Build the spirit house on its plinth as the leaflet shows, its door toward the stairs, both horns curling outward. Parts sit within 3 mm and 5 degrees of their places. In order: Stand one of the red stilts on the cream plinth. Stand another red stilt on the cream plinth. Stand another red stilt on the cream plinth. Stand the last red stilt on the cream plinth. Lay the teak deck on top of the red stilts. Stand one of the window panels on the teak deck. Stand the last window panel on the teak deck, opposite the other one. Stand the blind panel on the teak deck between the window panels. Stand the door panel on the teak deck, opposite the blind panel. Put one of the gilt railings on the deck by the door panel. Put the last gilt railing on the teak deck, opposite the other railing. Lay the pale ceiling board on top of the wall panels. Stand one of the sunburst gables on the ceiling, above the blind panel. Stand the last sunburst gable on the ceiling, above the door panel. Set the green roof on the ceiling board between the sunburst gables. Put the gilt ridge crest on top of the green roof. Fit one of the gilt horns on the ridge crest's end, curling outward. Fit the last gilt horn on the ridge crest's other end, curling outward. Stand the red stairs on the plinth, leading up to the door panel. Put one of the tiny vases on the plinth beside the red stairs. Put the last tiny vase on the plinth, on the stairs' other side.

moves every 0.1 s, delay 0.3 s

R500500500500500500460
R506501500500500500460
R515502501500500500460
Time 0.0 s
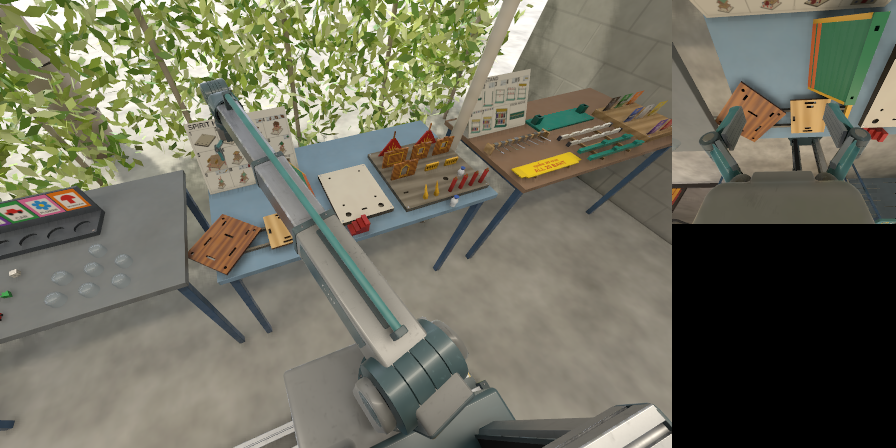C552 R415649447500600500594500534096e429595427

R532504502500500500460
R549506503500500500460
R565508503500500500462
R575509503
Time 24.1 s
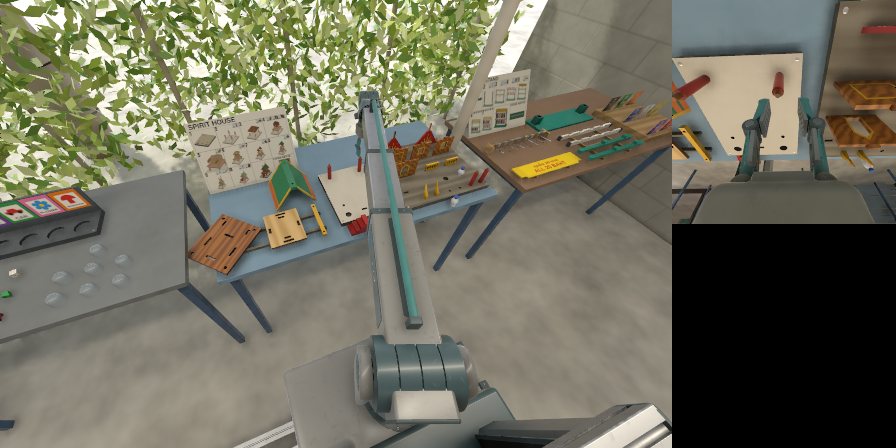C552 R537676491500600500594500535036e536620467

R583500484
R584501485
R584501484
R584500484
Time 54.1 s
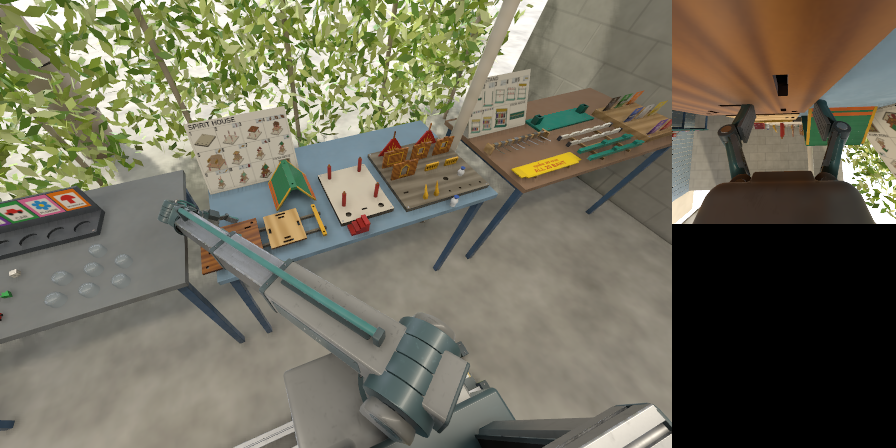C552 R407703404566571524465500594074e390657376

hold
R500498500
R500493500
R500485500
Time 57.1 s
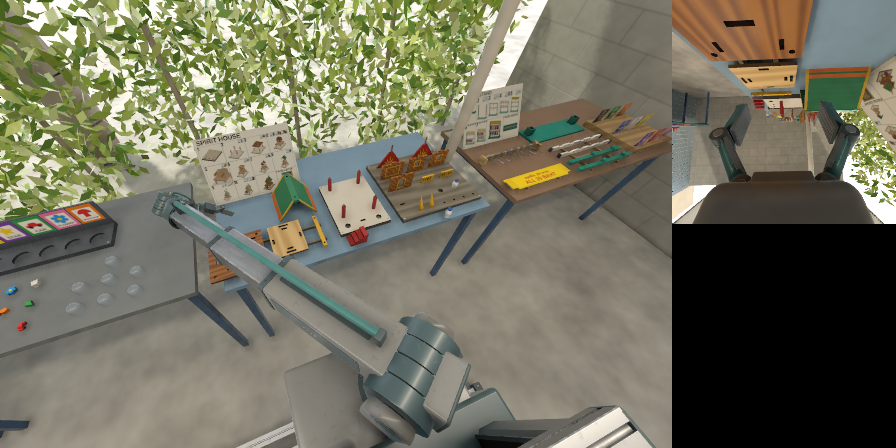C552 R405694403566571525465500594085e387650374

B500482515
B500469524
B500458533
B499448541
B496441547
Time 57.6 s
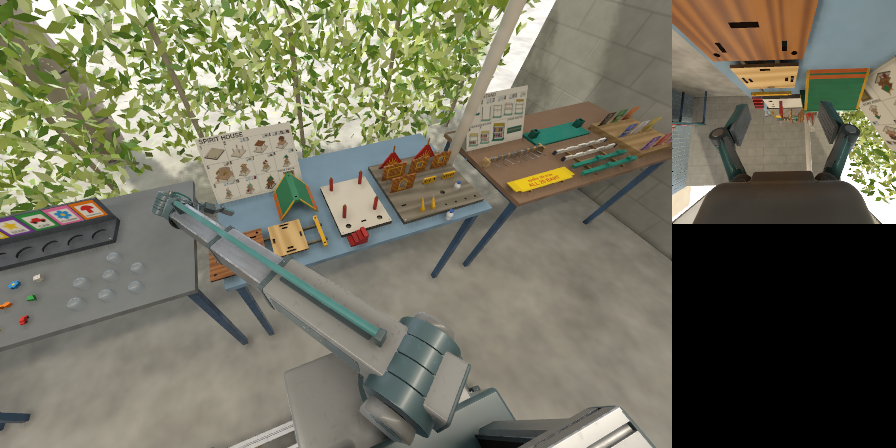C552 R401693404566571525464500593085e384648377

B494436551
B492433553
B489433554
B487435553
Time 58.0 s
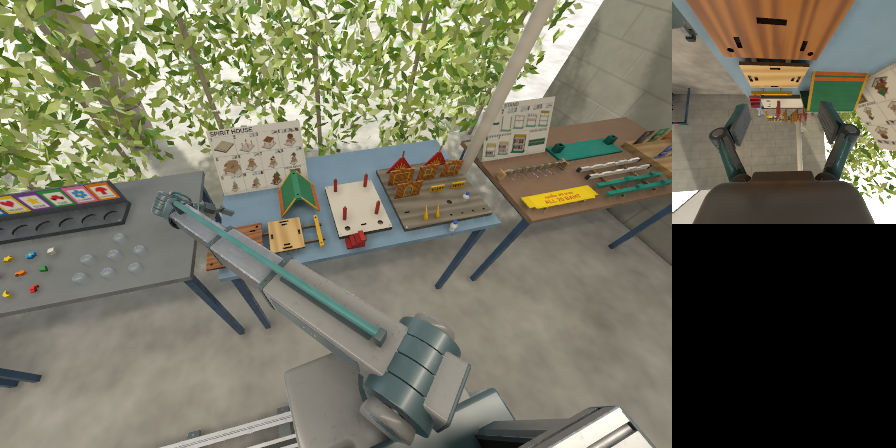C552 R401695398565571527461500592085e383651371

B485439550
B484445545
B485454539
B487464531
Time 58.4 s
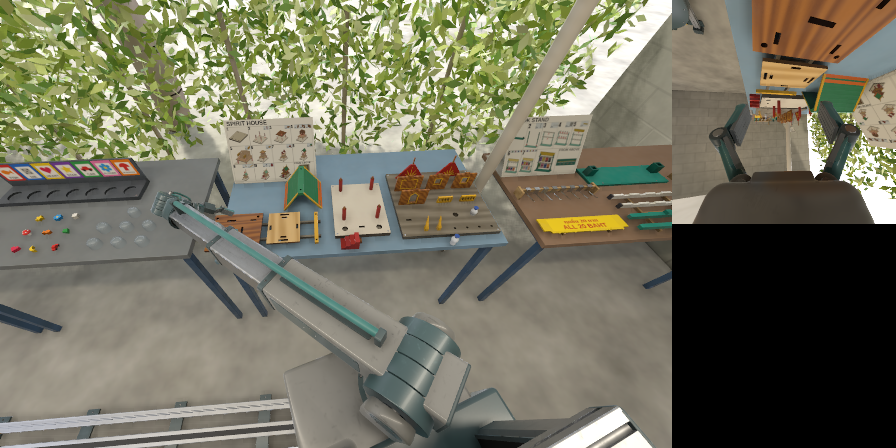C553 R399698399566571525464500593085e381654373

B490474522
B494485513
hold
hold
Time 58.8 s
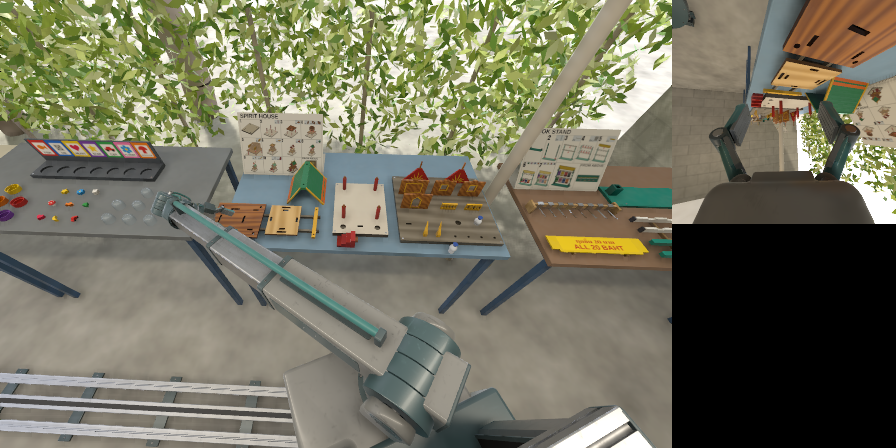C552 R403696404566571525465500594085e385652377

hold
hold
hold
hold
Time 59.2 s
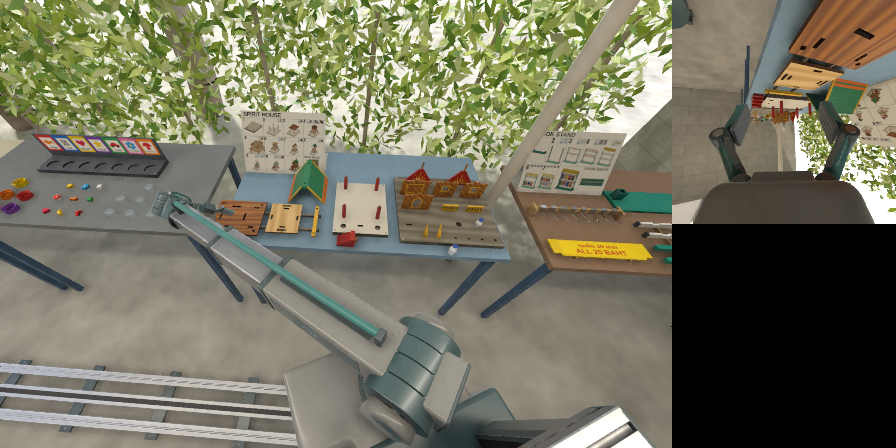C552 R404694404566571524465500594085e386650376

R499503501503498503460
R498506501508496508460
R496511501515493515460
R495515502521491520500
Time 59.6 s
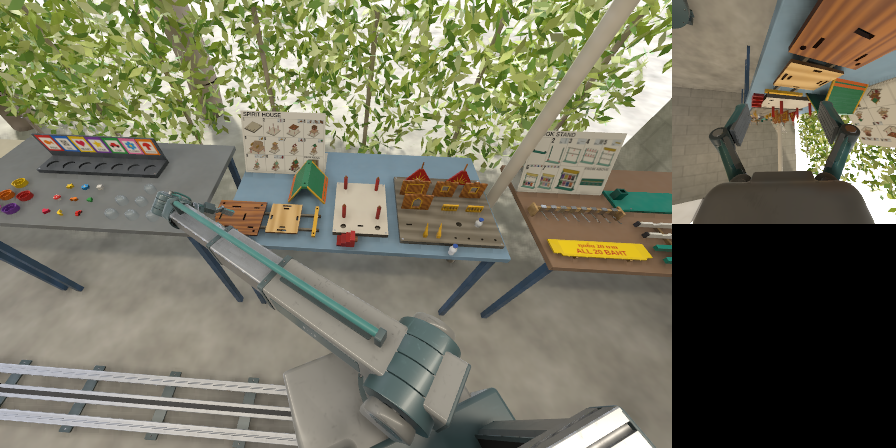C552 R404694404566571524465500594085e386650376

R493518503526488525465
R493519504529487528500
R492519504530486529500
R492519503530486529500
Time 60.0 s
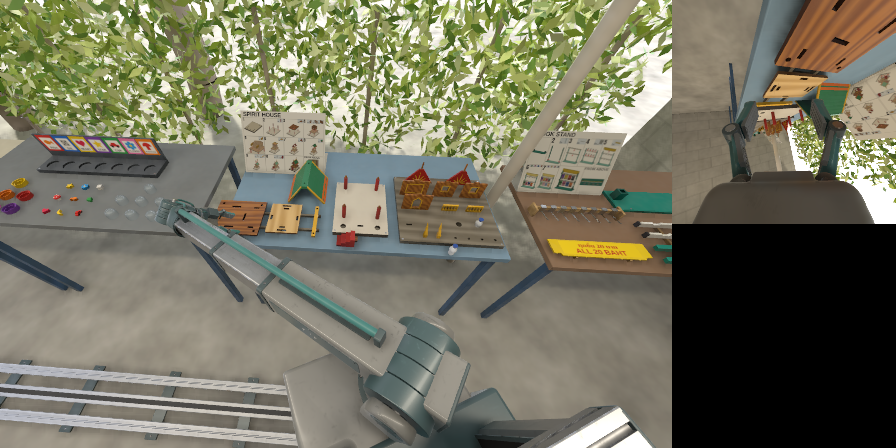C552 R402698405551575542460478589061e392651368

R491518503530485529500
R491518502530485530500
R492517502530485529500
R492517501529486528500
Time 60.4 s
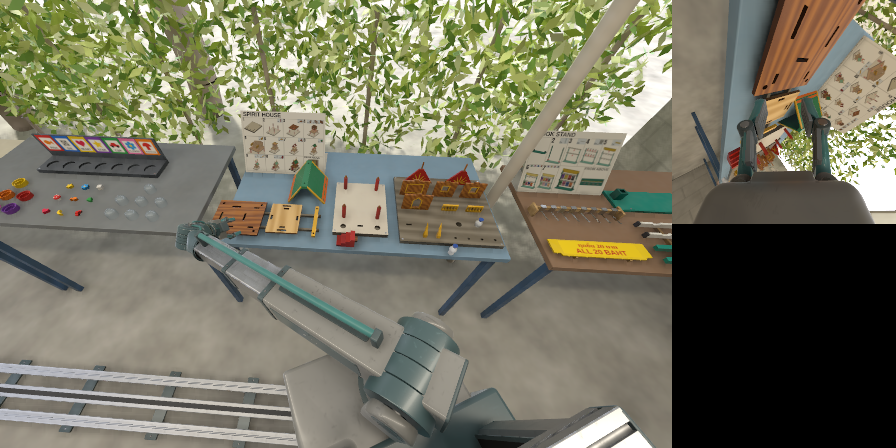C552 R400705406519566573462437567045e407659353

R493516501526487525500
R493515500521489522500
R495511499515491516500
R496506499510494511500
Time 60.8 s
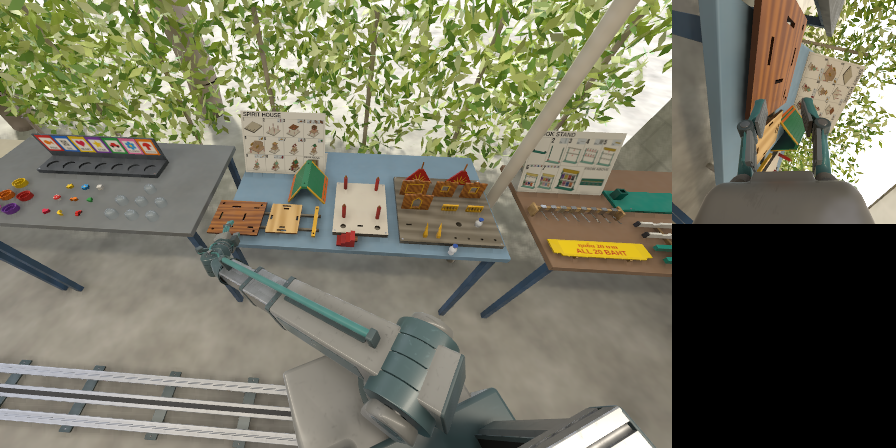C552 R397710407488538592479409535045e422676343

R498503500506497506500
hold
hold
hold
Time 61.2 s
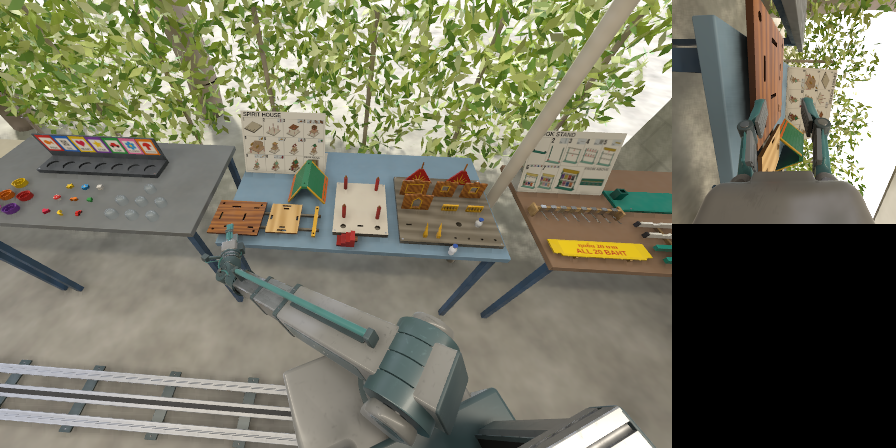C552 R396714407474519595493402518045e429691341

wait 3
R500505500
R500510500
R499516501
R499517502
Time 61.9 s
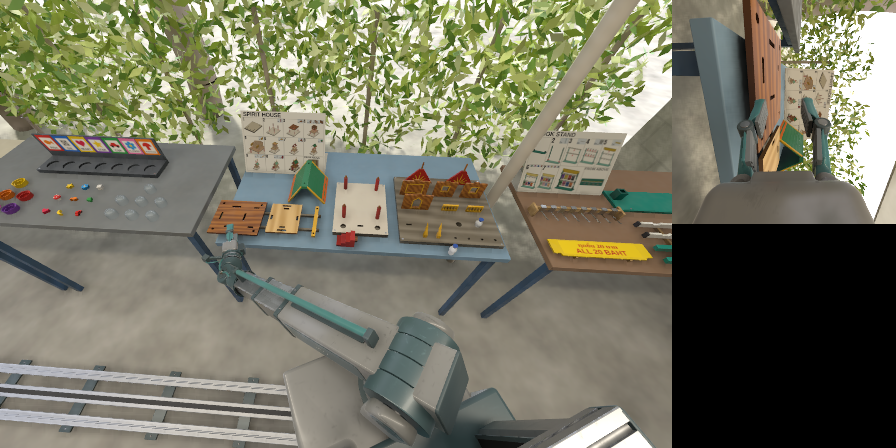C552 R396714407473516595495401515045e429693341

R499517502
R500516502
R499511502
R499506504
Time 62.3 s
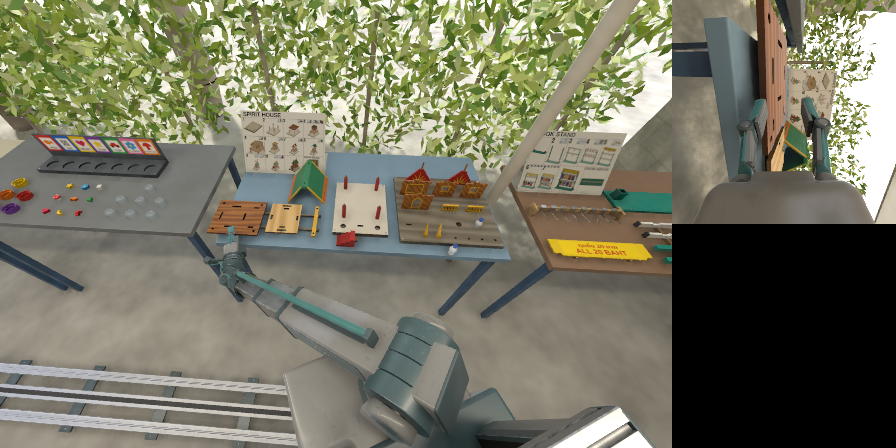C552 R395719408473516595495401515045e429696341

R498501506
R498500507
R497500509
R497500511
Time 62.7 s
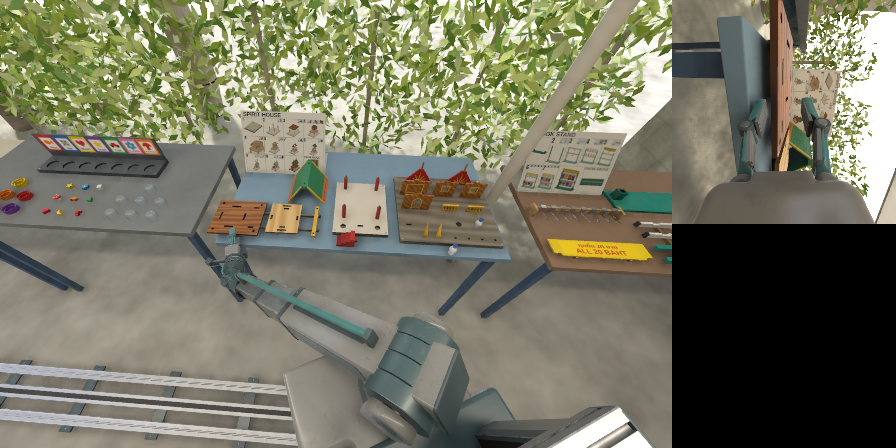C552 R395722408473516595495401515044e428700342

R497500512
R496500513
R496500513
R496500513501500500500
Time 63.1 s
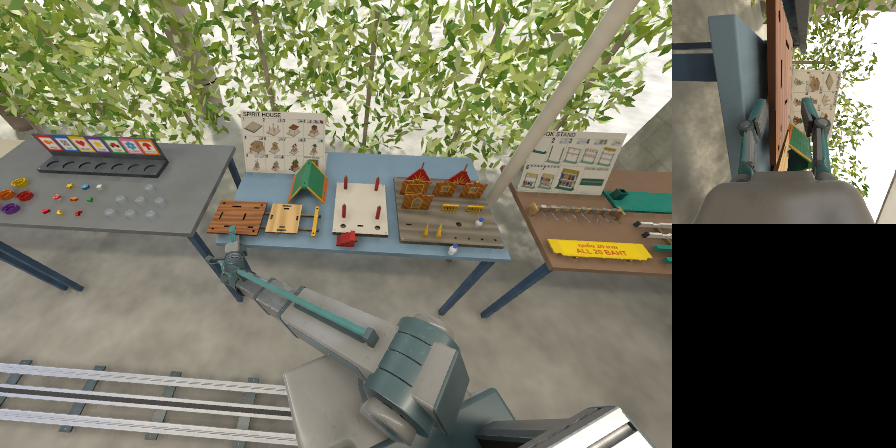C552 R394722411473516595495401515044e427700345

R497500512
R497500510
R498500507
hold
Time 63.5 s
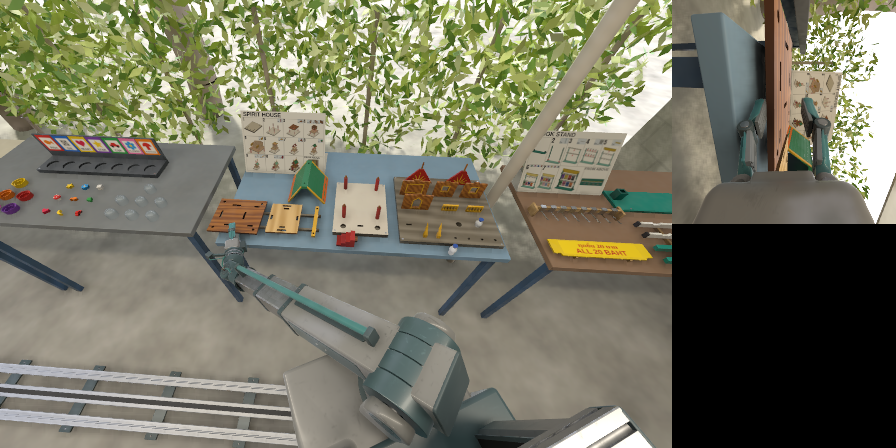C552 R393722415473516595495401515045e426701349

hold
hold
hold
R500500502
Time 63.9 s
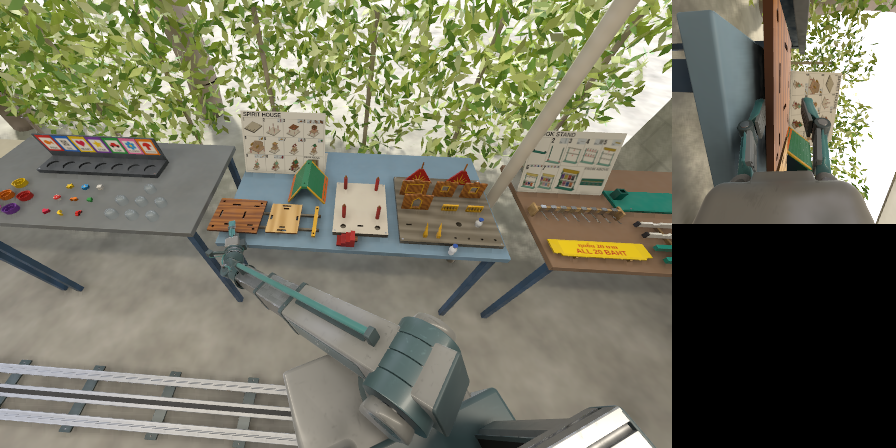C552 R392722418473515595495401515044e425701351

R499500503
R499500504
R499500503
R499500502
R499500502500500500460
R500499501500500500460
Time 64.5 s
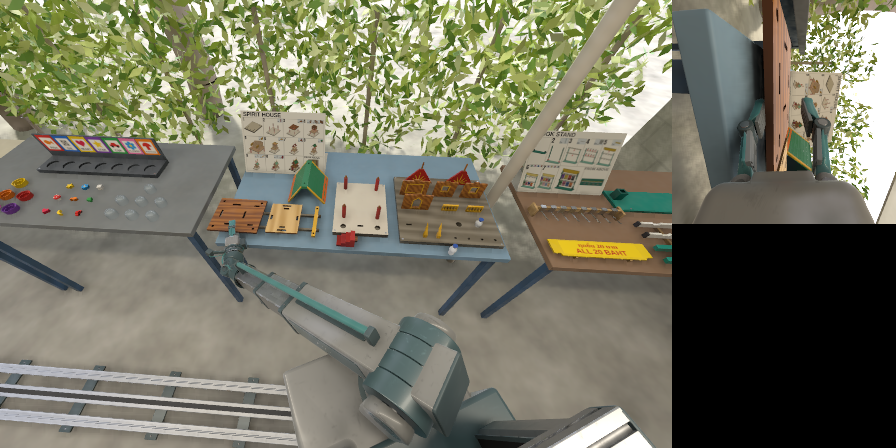C552 R392722419473515595495401515044e425701352

R500498501500500500460
R500497500
R500496500500500500465
R500496500
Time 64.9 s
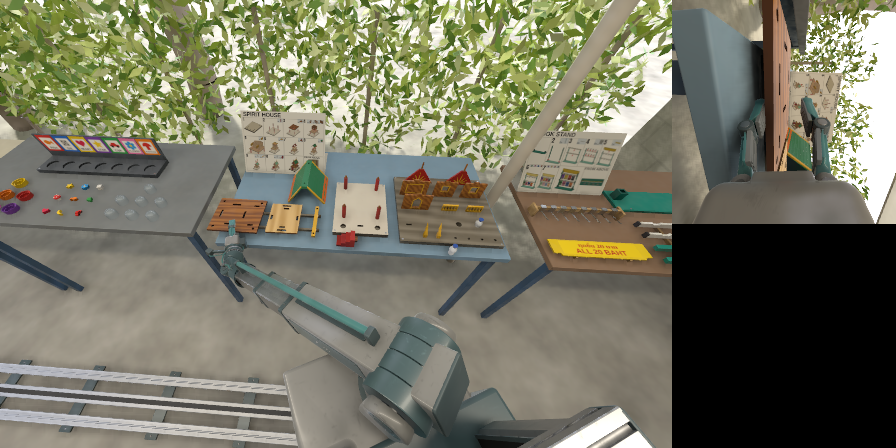C552 R392722420473515595495401515044e424701352

R500496500
hold
hold
R500495499
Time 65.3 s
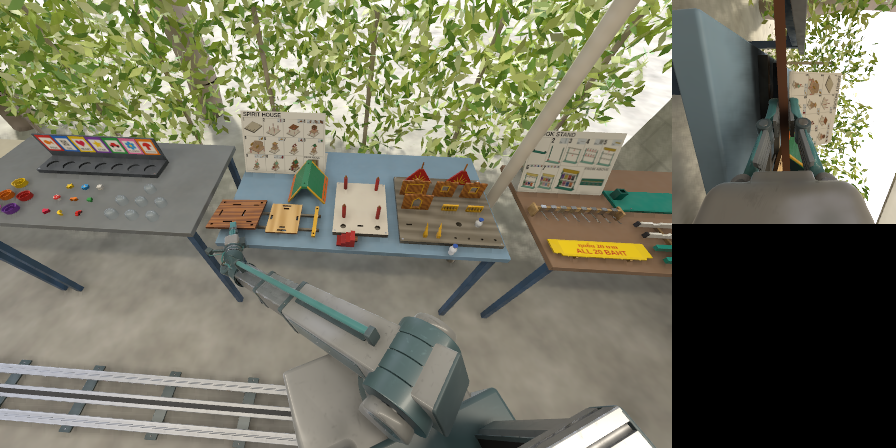C552 R390722421473515595495401515010e423700353

R500491499
R500486499
R500483500
R500476500
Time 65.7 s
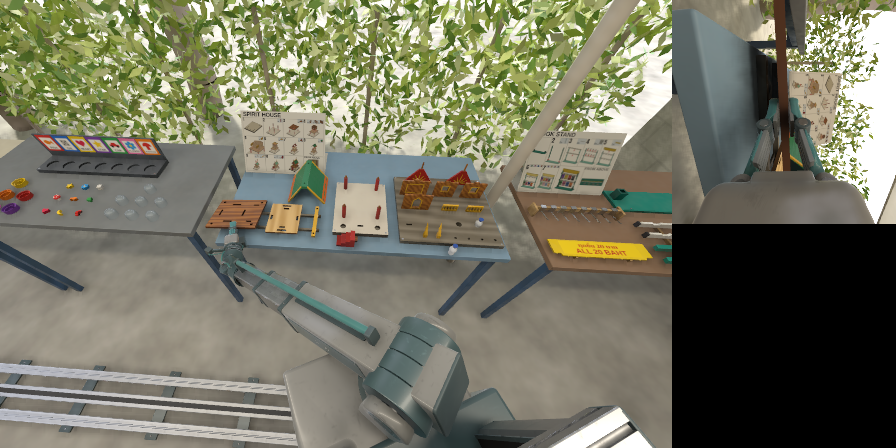C552 R390721421473516595495401515010e423700353

R500467500
R501456500
R504449501502501500500
R512450504502504500500
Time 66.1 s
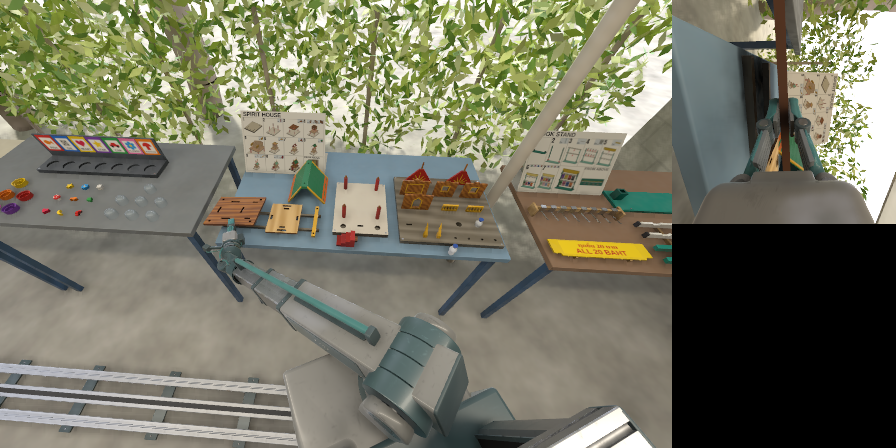C552 R390716420473516595495401515010e423695353

R522457507502508500500
R536469512503514500500
R548480516504518499500
R557491519504522499500
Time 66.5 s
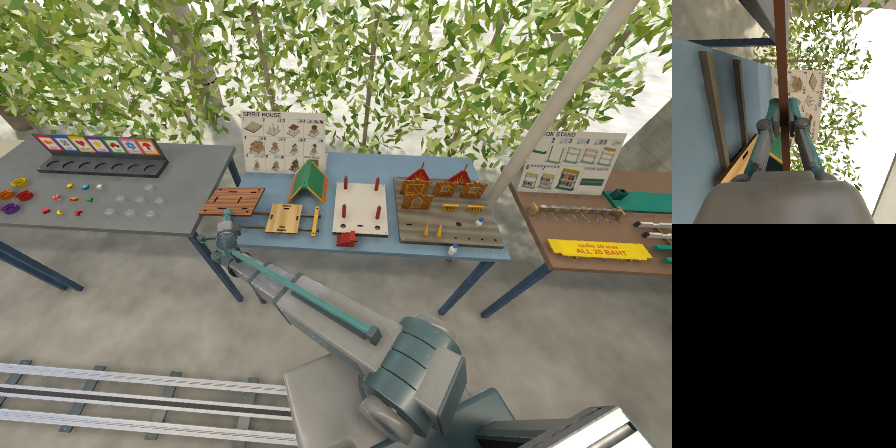C552 R393700420474516595495401515010e426681352

R561496521503523498500
R563499521503524499500
R563499521503524498500
R564500521504524498500
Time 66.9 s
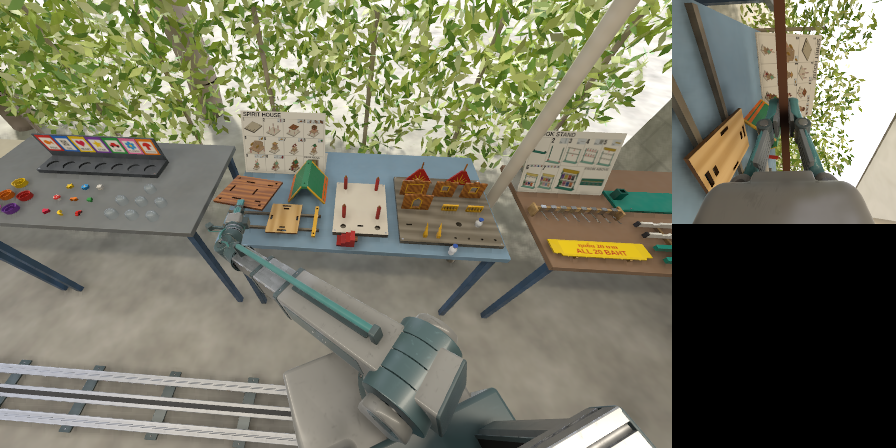C552 R407692425493513599497401513010e430675354

R563500520504524498500
R564500520504524498500
R563499520503524499500
R563499520503524498500
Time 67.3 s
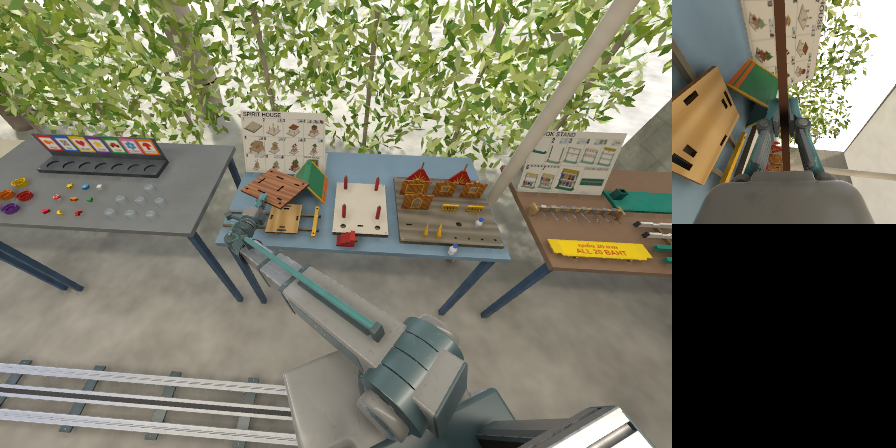C552 R430692434524510597499401510010e432676362

R563499520503524498500
R563499520504524498500
R563499519504524498500
R563499519504524498500
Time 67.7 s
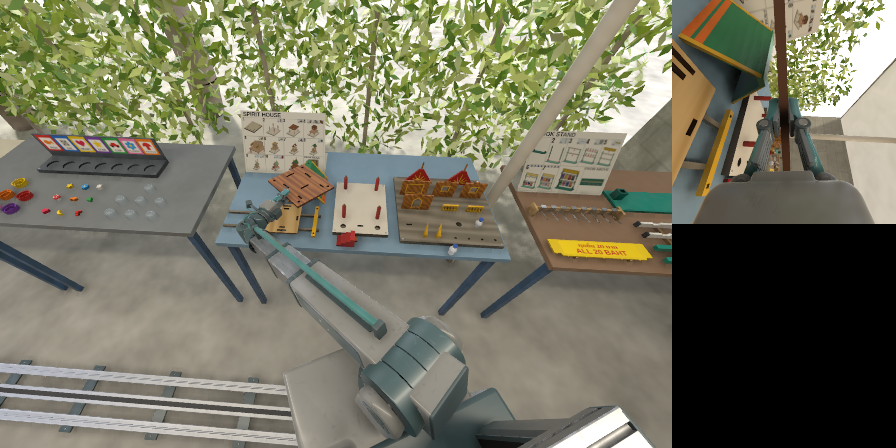C552 R451692441550506586500400508010e437678373

R563499519503524498500
R562499519503524498500
R561499519503524498500
R559499519503523498500
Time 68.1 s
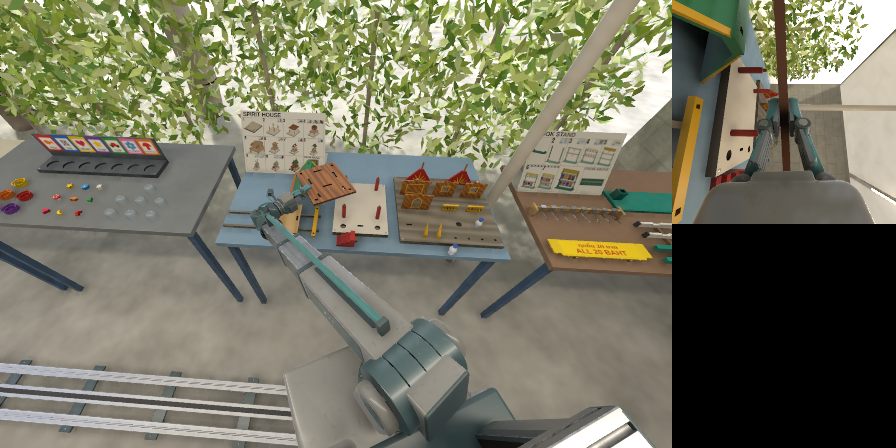C552 R472692447572502569500400504010e444681387

R556500518503522498500
R549501515502518498500
R539503512502515498500
R525511507501510499500
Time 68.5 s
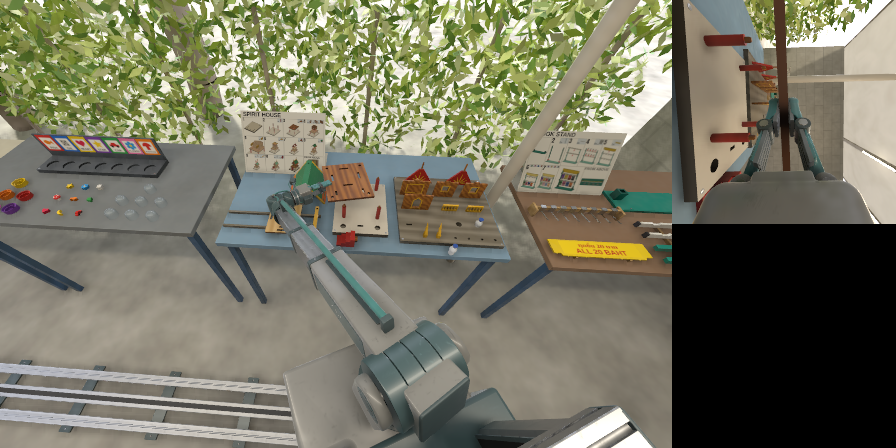C552 R493691454589500546499400501010e453683405

R514518504
R506522502
R502521501500500499500
R501517500
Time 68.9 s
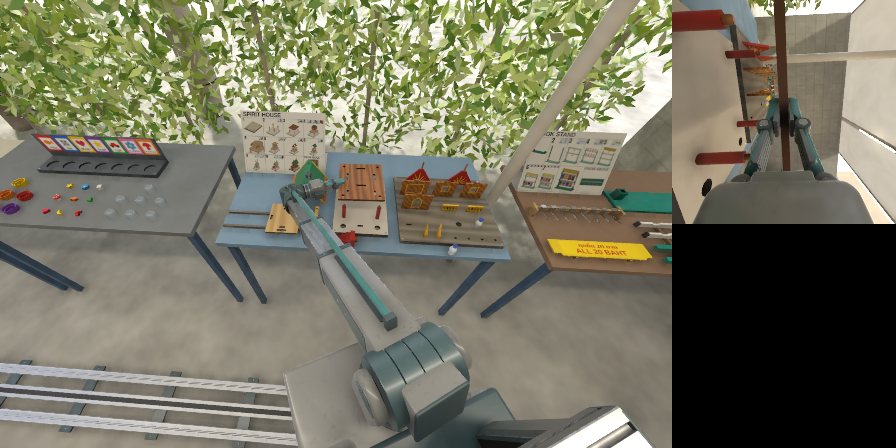C552 R507692456595498531498400499010e463685417

R500512500
R500506500500500499500
hold
R500501500
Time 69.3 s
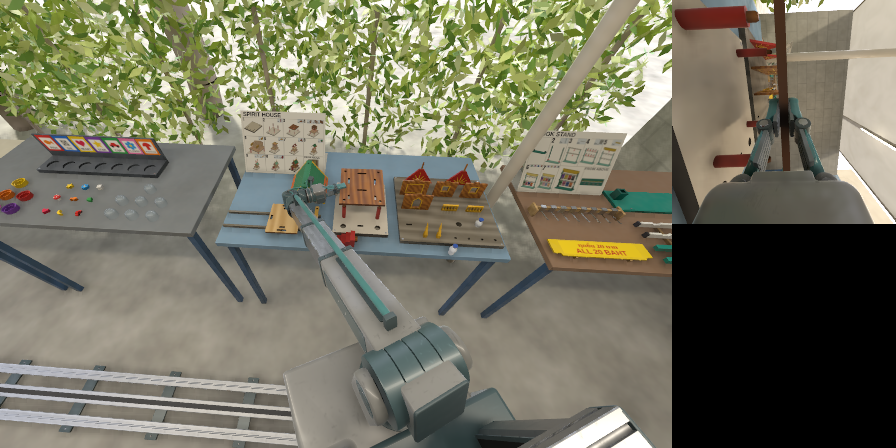C552 R507701458595498530498400500010e462692420

hold
hold
hold
hold
R500500500
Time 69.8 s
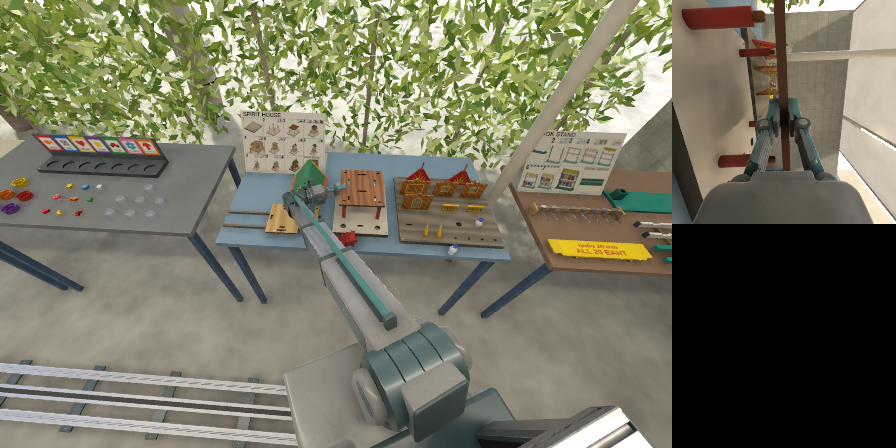C552 R507702458595498530498400500010e462693420

R501503499500501499500
R501505499
R502506500500501498500
R501506500
R501506500
R500507500
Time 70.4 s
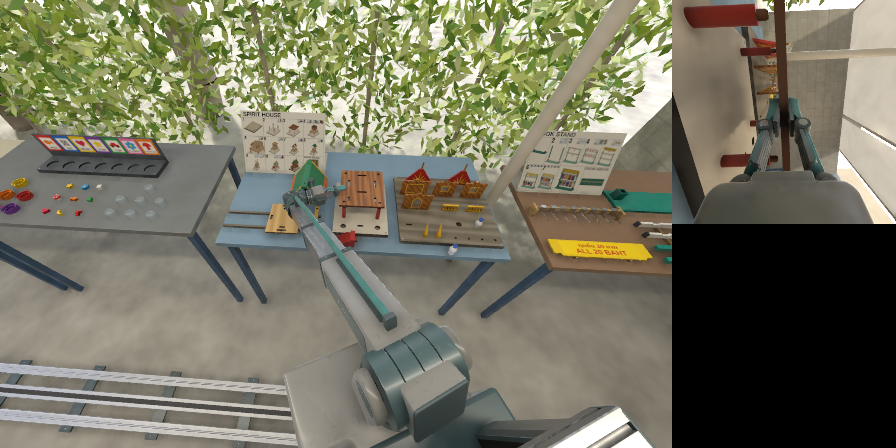C552 R509703456596498529498400500010e464694419

R500507500
R500507500
R500506500
R500505500
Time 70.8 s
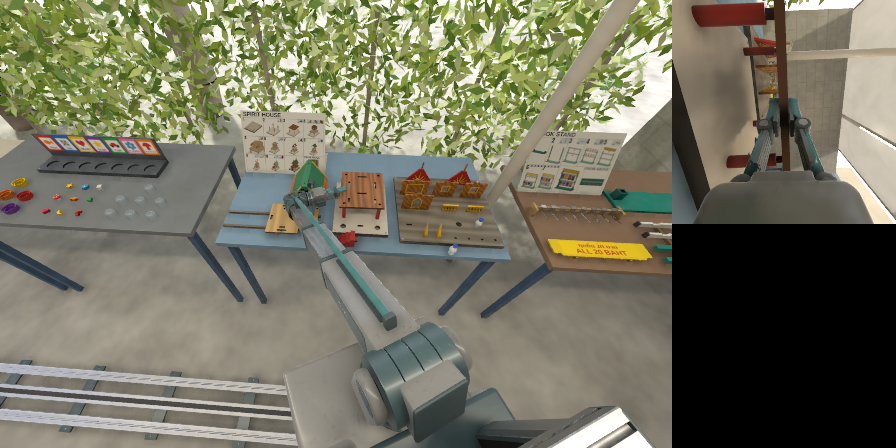C552 R507705458596497529497400500010e462697421

hold
hold
R500501500500500501522
hold
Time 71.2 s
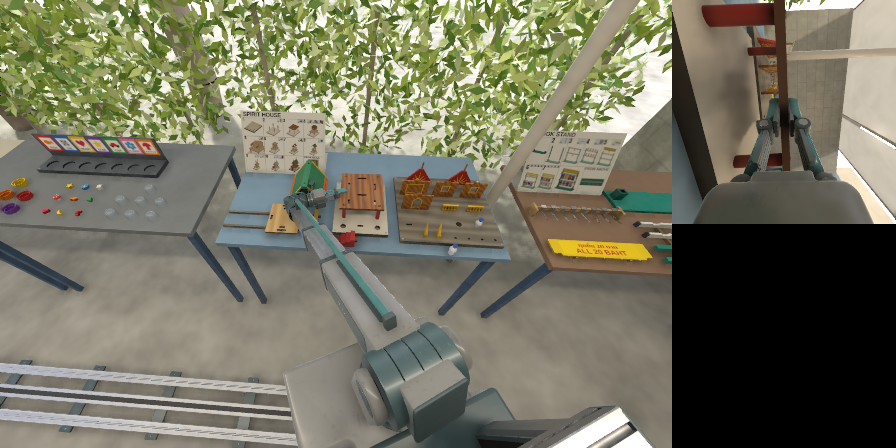C552 R507707458596497529497400500010e462699421

hold
hold
hold
hold
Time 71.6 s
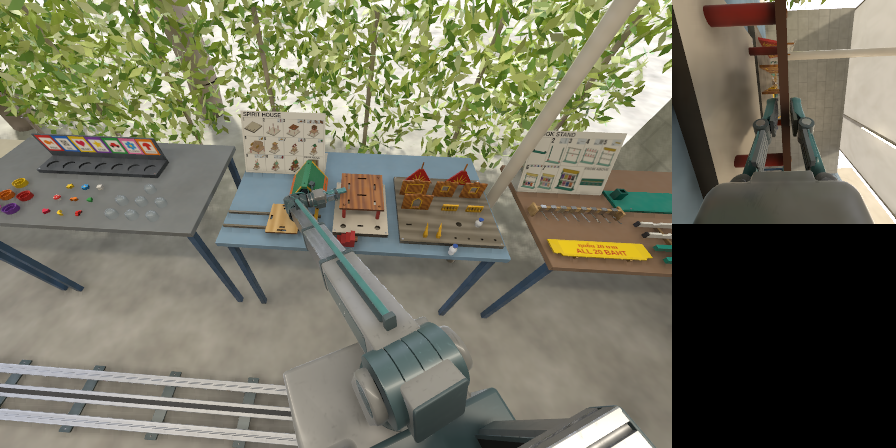C552 R509707457596497529497400500022e464698420

R499500499
R495500498
R488501496
R479501494
R473500492
R472492491
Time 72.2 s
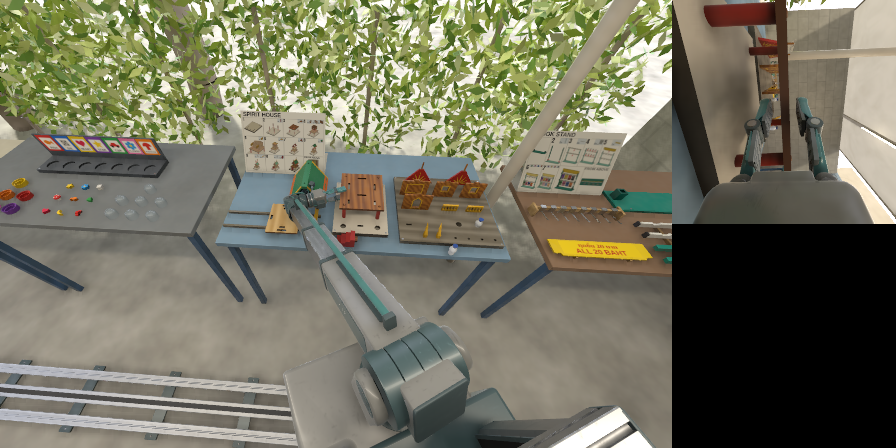C552 R509707456596497529497400500032e464699420

R476481492
R486463495499500500500
R501451499497499502494
R524455503493495506500
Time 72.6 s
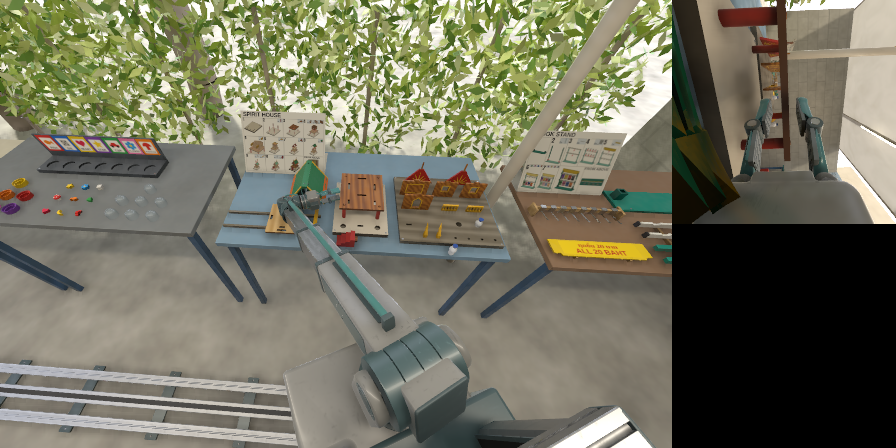C552 R501707454596497529497400500032e457698418

R546468507487491510500
R565485509482487514500
R576495511479484517500
R581500511478483518500
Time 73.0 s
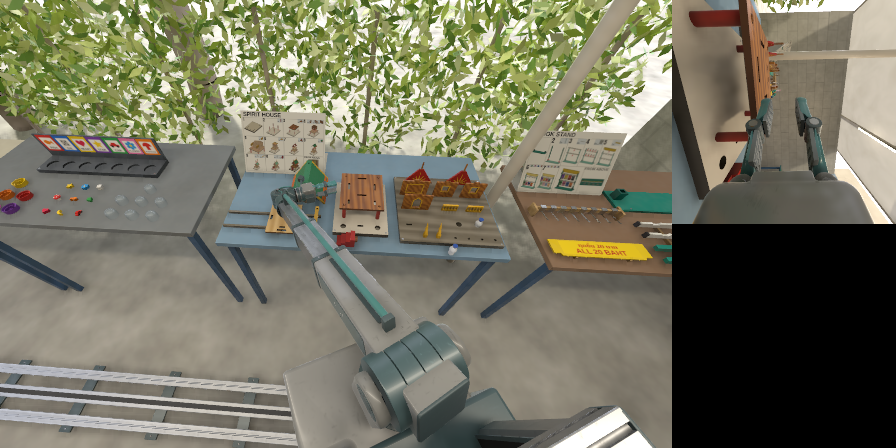C552 R498696453596499529499400502030e456685415

R582502511477483519500
R583503511476483519500
R583503512476483519500
R583502511477482519500
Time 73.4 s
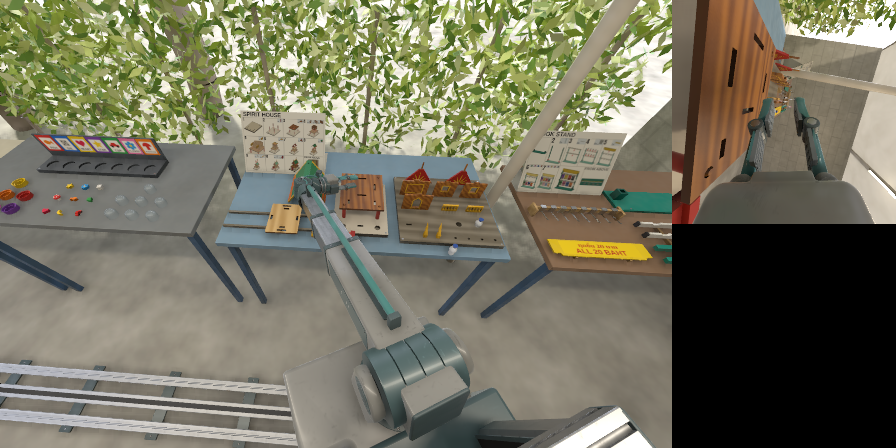C552 R520690456589522540513404523026e482668410

R583502511477483520500
R582501510477483520500
R582501511477483519500
R582501510477482519500
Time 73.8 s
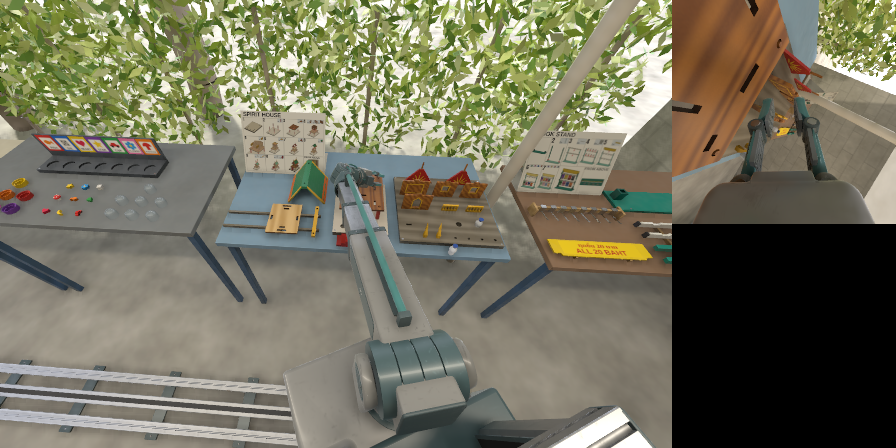C552 R551691461569556546527421555026e515654410

R582501510476482519500
R582501510476482519500
R582501510476483519500
R581501510477483519500
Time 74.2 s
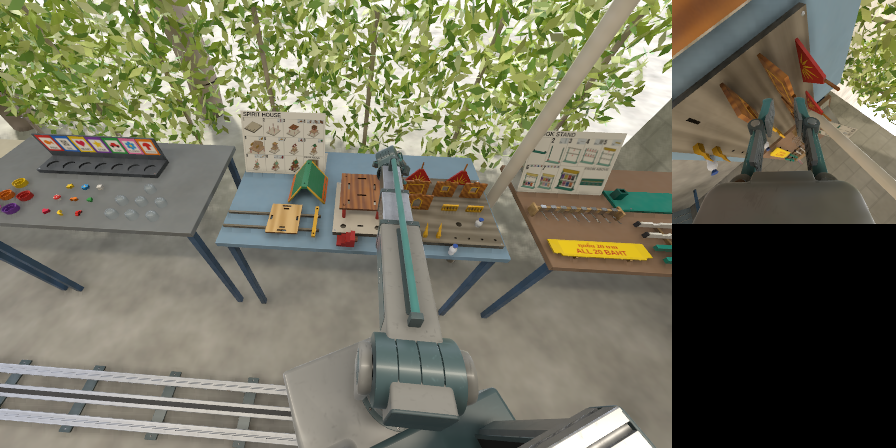C552 R579692464545580538529446579026e550643418

R579501509477483519500
R569503508480485516500
R555506506484488513500
R534511503490493508500
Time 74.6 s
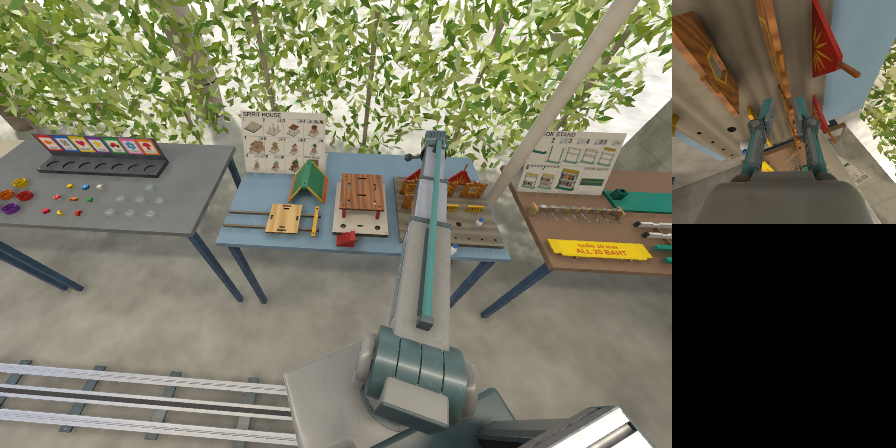C552 R607692467519596520521476595026e588635432

R518513501
R506511500498499501500
hold
hold
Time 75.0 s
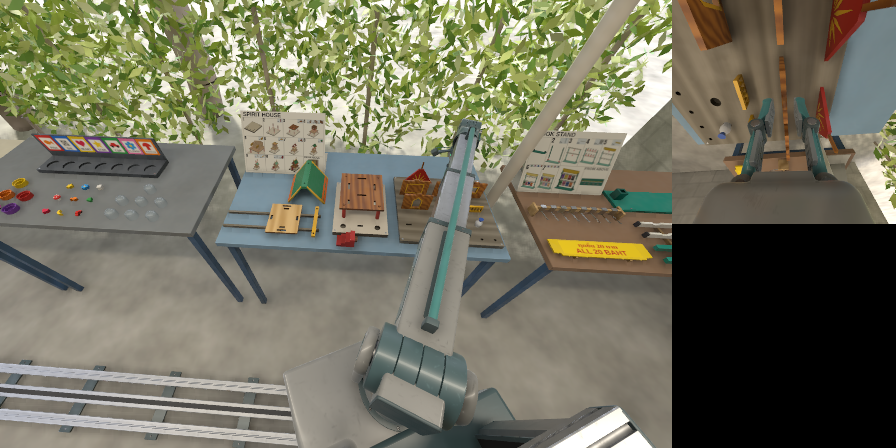C552 R626693469502600503509497600026e616635446

hold
hold
hold
hold
R500507500
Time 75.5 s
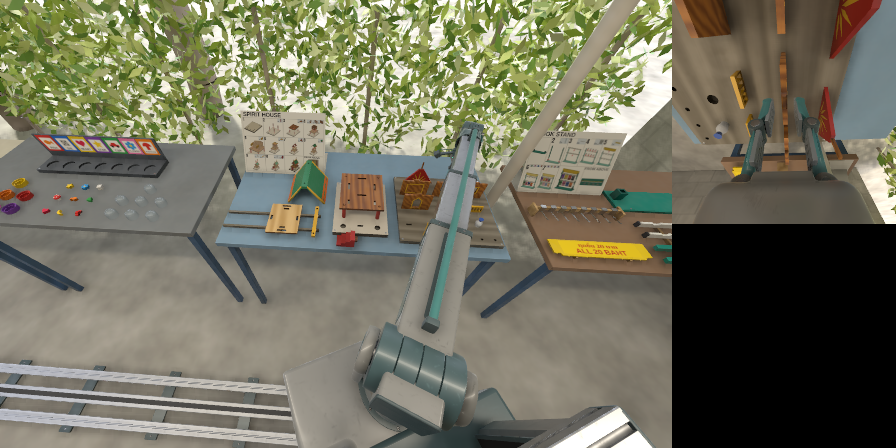C552 R629696470500600500507500600026e618638447

R500514500
R500521500
R501523501
R500521500
R500516500
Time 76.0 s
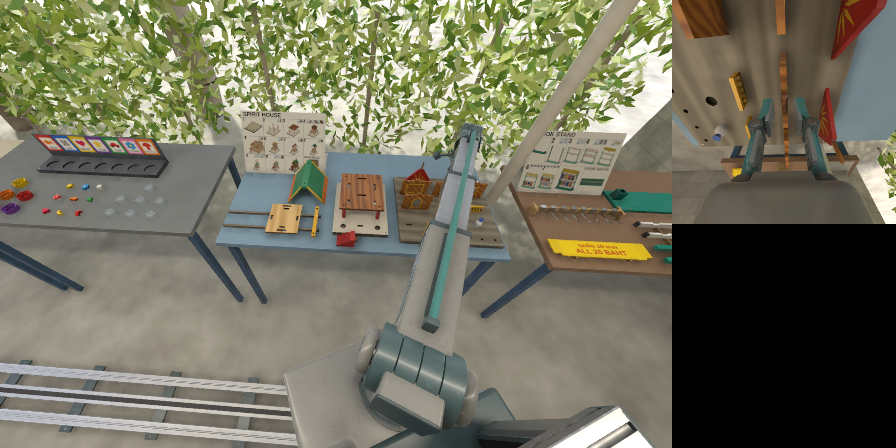C552 R629699470500600500507500600026e618639447

R500509500
R500505500500500500474
hold
R500501500
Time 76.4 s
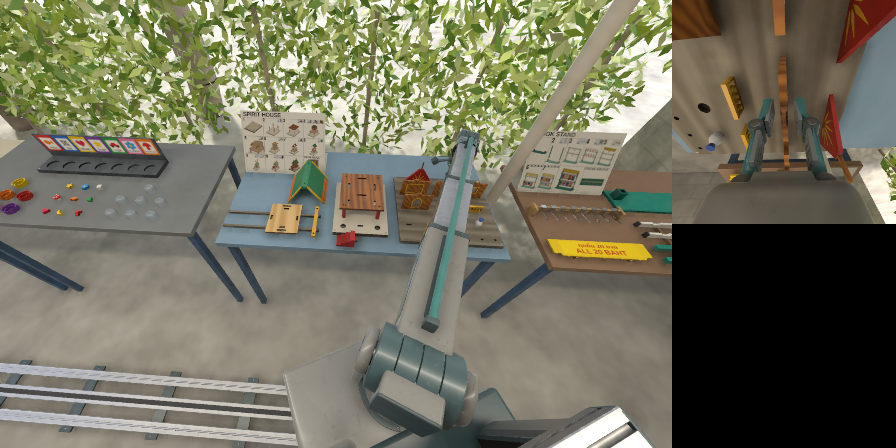C552 R629705470500600500507500600026e618645447

hold
hold
hold
hold
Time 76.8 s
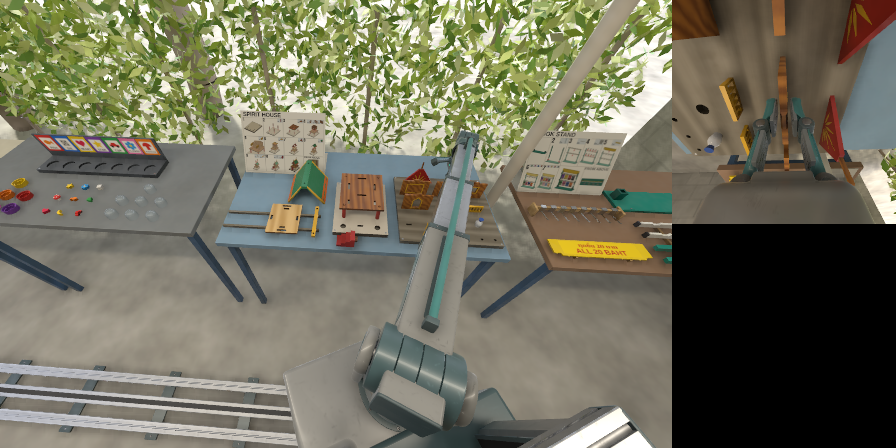C552 R629707470500600500507500600016e618647447

hold
R500499500
R500495500
R500489500
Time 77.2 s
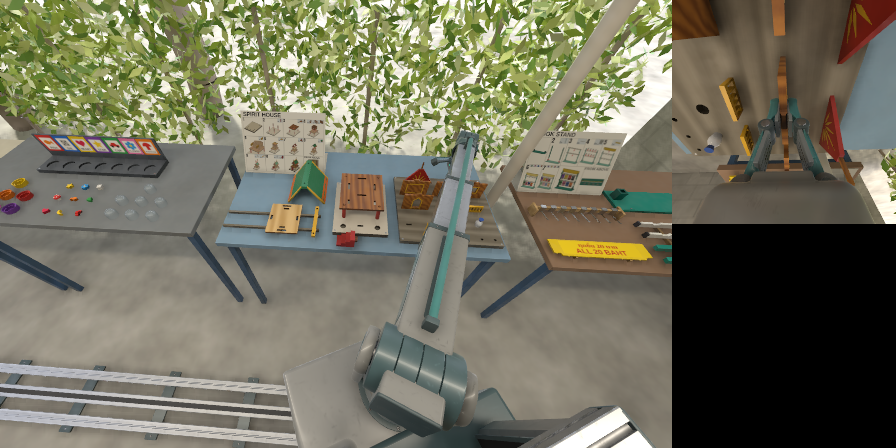C552 R629707470500600500507500600007e618647447

R500479500
R500469500
R499452500
R496440500500501500500
R484437499500506500500
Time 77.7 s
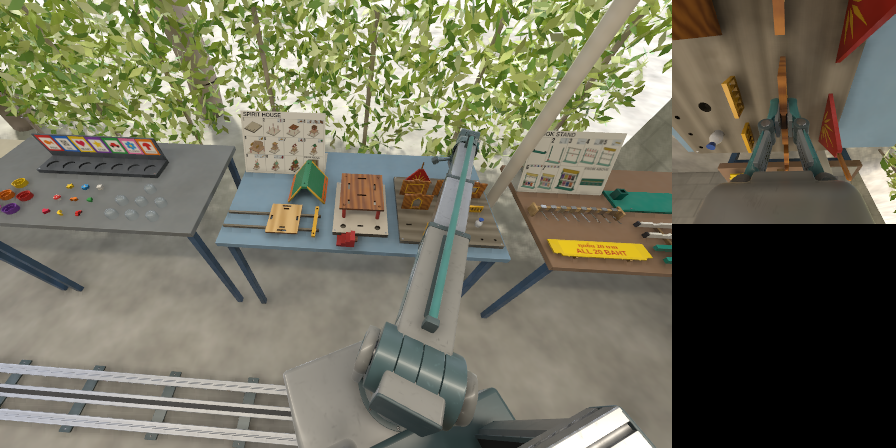C552 R629704470500600500507500600007e618644447

R469444499500512500500
R449462498500520500500
R434478498500526500500
R425492497500530500500
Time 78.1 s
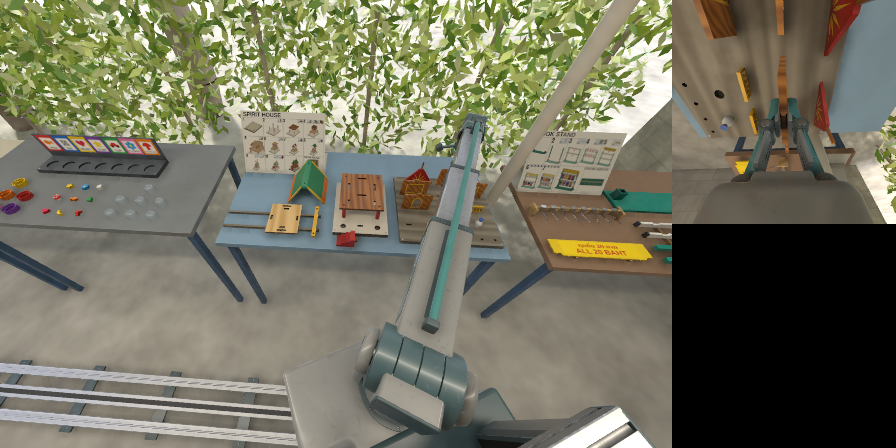C552 R628686470500600500509500600007e617628447

R421497497500532500500
R421499497500532501500
R420500497500532501500
R420500497500532501500
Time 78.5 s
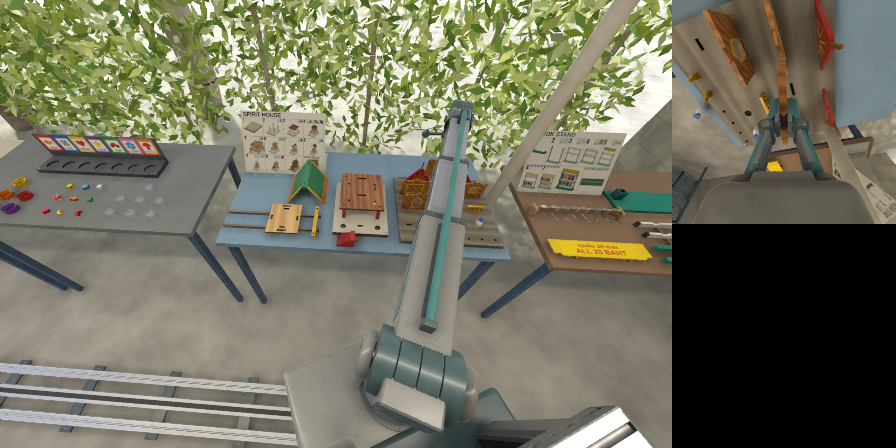C552 R608676469501600500535500594007e599619445

R420500497500533500500
R420500497500533500500
R420499498500532500500
R420499498500532501500
